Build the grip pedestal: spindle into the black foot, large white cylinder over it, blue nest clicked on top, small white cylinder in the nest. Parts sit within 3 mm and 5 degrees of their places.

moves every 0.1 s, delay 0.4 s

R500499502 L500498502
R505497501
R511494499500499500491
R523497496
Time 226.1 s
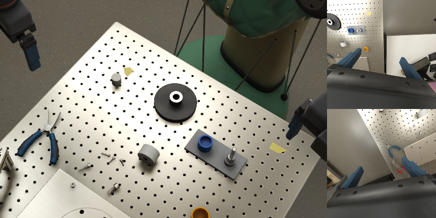C561 R441699391500600500565500424110e417663514 L571687331500600500565500424110e687663373

R535507494500499500484
R545516492500498500500e510503476
R548519491500497500492e512503473
R548519491e513503472
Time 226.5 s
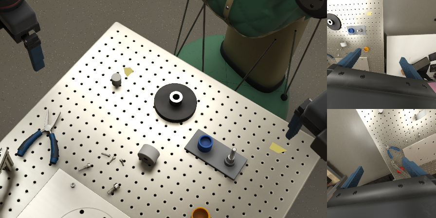C561 R444698390500600500565500424110e418662513 L571687331500600500565500424110e687663373

R550519491499498500493e514504470 L500498502
R550519490499498500500e515505469
R549519490500497499493e516506468
R550520491500497499500
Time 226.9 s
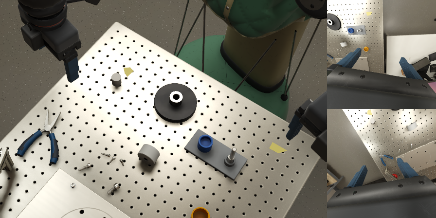C561 R463705385500600501567501426086e421662506 L571687331500600500565500424110e687663373

R550520491500498500493
R549518491499498500500
R549518491499498499492
R550519491500497499500e525507465
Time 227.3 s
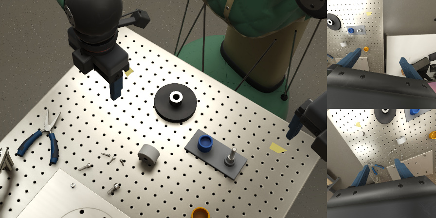C561 R483713380500600501570500428072e426662495 L571687331500600500565500424110e686662373

R549519490500497500493e528506465
R550519490e529507465
R549519491499498500493e529510466
R550519491e530511466
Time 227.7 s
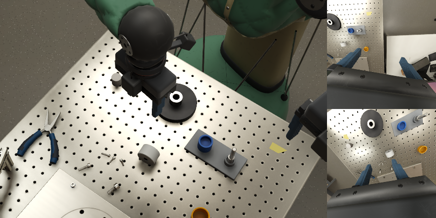C561 R504722374500600500572500430057e434664482 L571687331500600500565500424110e686662373

R549519491500497500493e532512466
R548518491e533512467
R547518491500498499500e533513469
R538516493499498499500
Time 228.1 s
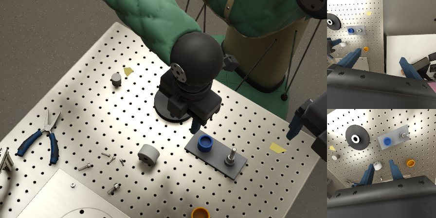C561 R524731369500600500574500433043e444665469 L571687331500600500565500424110e686662373

R526514496
R513508498
R505503500500500500497
hold
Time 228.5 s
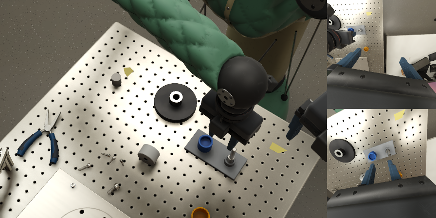C561 R544739364500600501576500435036e456668457 L571687331500600500565500424110e686662373

hold
hold
hold
hold
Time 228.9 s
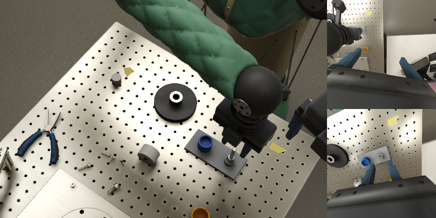C561 R548742362500600500577500436033e461670453 L571687331500600500565500424110e686662373

hold
hold
R500498502
R500497503
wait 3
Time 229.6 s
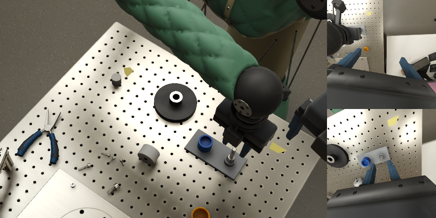C561 R549742362500600500577500436033e461670453 L571687331500600500565500424110e686662373

R499507501
R499515500
R500520500
R500517500
R500510501
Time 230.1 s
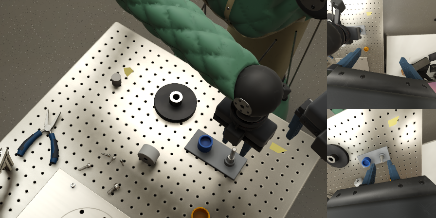C561 R548742363500600500577500436033e461670453 L571687331500600500565500424110e686662373

hold
hold
R500498502499499500467
hold
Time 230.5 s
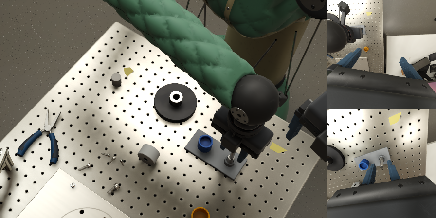C561 R548749362500600500577500436033e460674451 L571687331500600500565500424110e686662373

R500499502500500500500
hold
hold
hold
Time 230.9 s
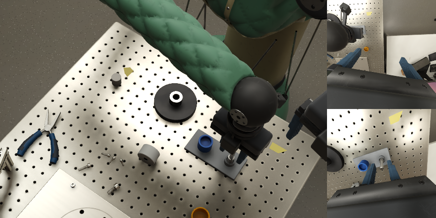C561 R548750362500600500577500436033e460674451 L571687331500600500565500424110e686662373

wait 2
R500489501
R498479503
R489474514500498500500e492490510
R479477527500496500500e479490519
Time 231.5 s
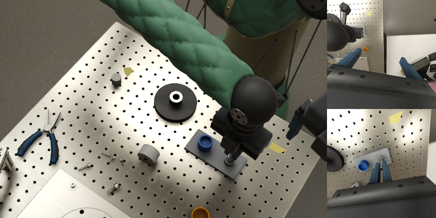C561 R548750362500600500577500436008e460674451 L571687331500600500565500424110e686662373

R469484537500495500500e468494526
R464493542500495500500e462500529
R463498543500494500500e462502530
R464498543501494500500e463503532
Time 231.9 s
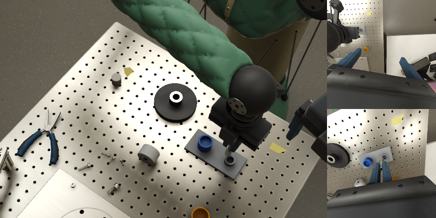C561 R546743366500600500578500438008e459671454 L571687331500600500565501424110e686662373

R465498542501494500500e465505532
R467499540501494500500e467506532
R474501532501495500500e475506524
R483504521
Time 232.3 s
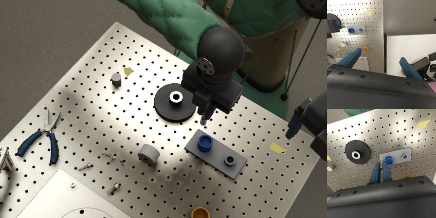C561 R532740383500600499583499444008e443668468 L571687331500600500565500424110e686662373

R492504510
hold
hold
R500498502
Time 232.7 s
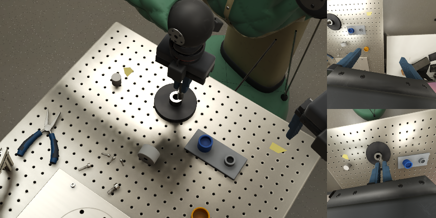C561 R520741397500600500587499451008e430668483 L571687331500600500565500424110e686662373

hold
hold
R500501501499499500500
R500504500
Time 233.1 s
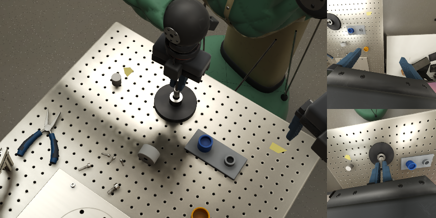C561 R519742399500600500587500451008e428669485 L571687331500600500565501424110e686662373

R500506501
R500507501
R500509502
R500512502
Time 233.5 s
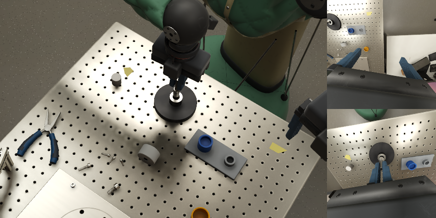C561 R519743399500600500587500451008e428669485 L571687331500600500565500424110e686662373

R500513501
R500511501
hold
R499501502
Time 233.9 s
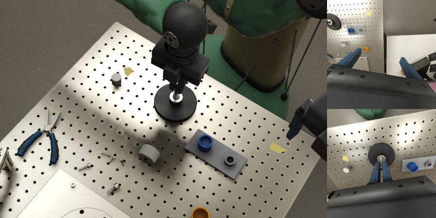C561 R519746399500600500587499451008e428671485 L571687331500600500565500424110e686662373

hold
hold
R500500501500500501522
hold
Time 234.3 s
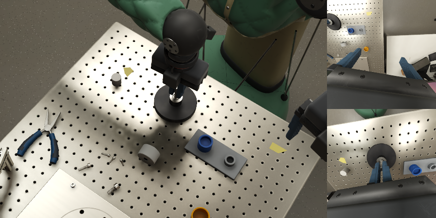C561 R519750399500600500587500451008e427674483 L571687331500600500565500424110e686662373

hold
hold
R500496502
R500489502e502496500
R499482499501500499507e503495500
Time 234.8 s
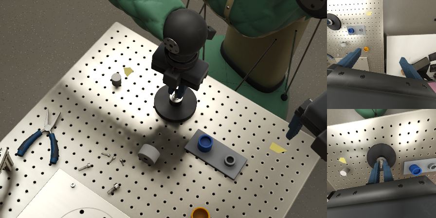C561 R519751399500600499587500451023e427674483 L571687331500600500565500424110e686662373

R495483488506500497500
R490490475511500494509
R487497465514500492500
R485502462515500492508
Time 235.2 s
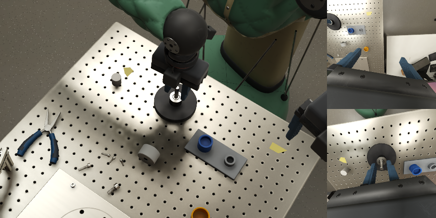C561 R519749399500600499587500451030e428673484 L571687331500600500565500424110e686662373

R486504463516500492500e517529466
R486503462516500492507
R486502463515500492500
R487503466514500493503
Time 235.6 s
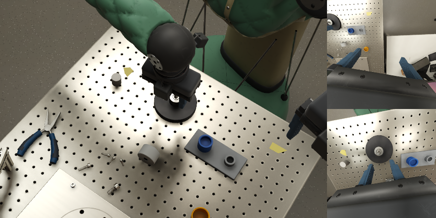C561 R515745389508599513587499451046e429678478 L571687331500600500565500424110e686662373

R490505475511500495500
R493506485507500497500
R497504494
R499500499
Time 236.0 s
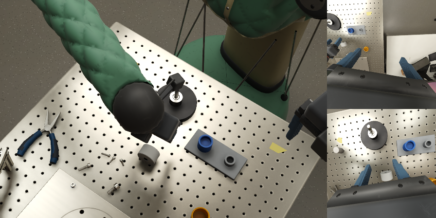C561 R508747373520592535587499451061e435689465 L571687331500600500565500424110e686662373

hold
hold
hold
hold
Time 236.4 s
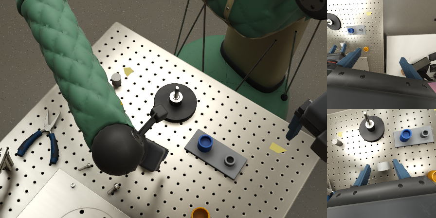C561 R505749365526585545587499451064e441696458 L571687331500600500565500424110e686662373

hold
R500498501
hold
hold
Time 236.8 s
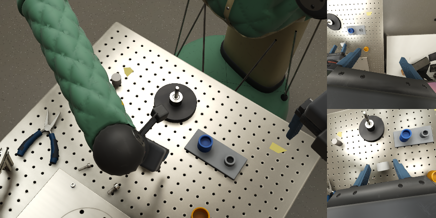C561 R505749365525586545587500451064e441696458 L571687331500600500565500424110e686662373

hold
R500505501
R500512502e505508493
R500518502
R500519502
R501518502
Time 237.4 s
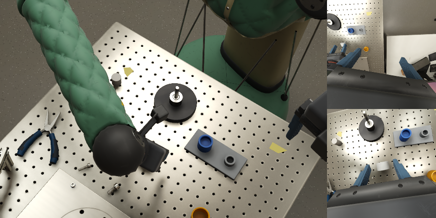C561 R505749365525586545587500451064e441696457 L571687331500600500565500424110e686662373

R501513501
R500507501
hold
hold
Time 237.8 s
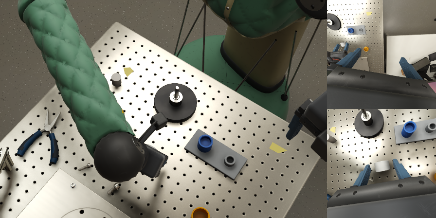C561 R505757365525586545587500451064e440699457 L571687331500600500565500424110e686662373

R500498502500500500460
R500498502500500500460
R500498502500500500460
R500498501500500500460
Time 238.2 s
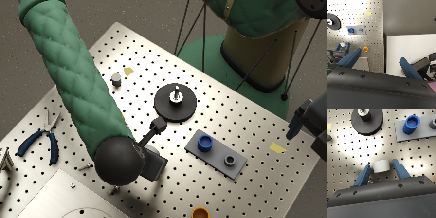C561 R505760365525586545587500451064e440701457 L571687331500600500565500424110e686662373

hold
hold
hold
hold
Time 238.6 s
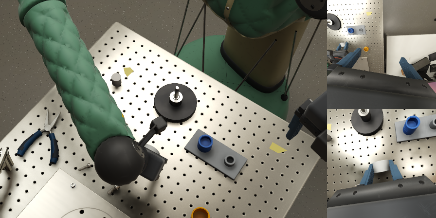C561 R505760365525586545587500451041e440701457 L571687331500600500565500424110e686662373

hold
R500498502
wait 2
R501489502499500501500
R501481504497500502500
R503481508492500504500
R504488512487500506500e492480513
R505492514484500507500e490478516
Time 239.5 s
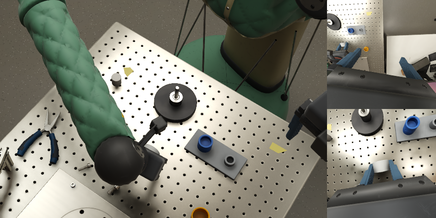C561 R505760365525586545587500451041e440701457 L571687331500600500565500424110e686662373

R505492515483500508500e491476517
R505492515482500509500e491478517
R505492514483500509500e492480517
R504493514483500508500e495479516
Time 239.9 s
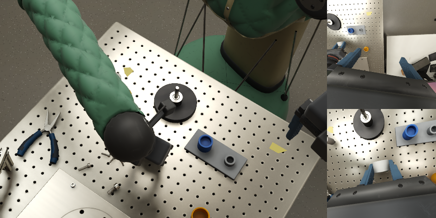C561 R506754368519592533587500451041e438694461 L571687331500600500565500424110e686662373

R504492515483500508500
R505491515483500508500
R505491515483500509500
R505491514483500509500
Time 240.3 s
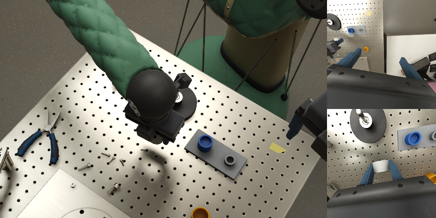C561 R508752374505599510587500451041e433683470 L571687331500600500565500424110e686662373

R506490514483500509500
R505490515483500508500
R505490515483500508500
R505490515483500509500e509476509
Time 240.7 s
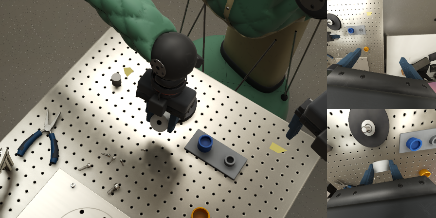C561 R510749379492599485587500451041e432672479 L571687331500600500565500424110e686662373

R505489515483500509500
R505488515483500509500
R505489516483500509500
R505489516483500509500
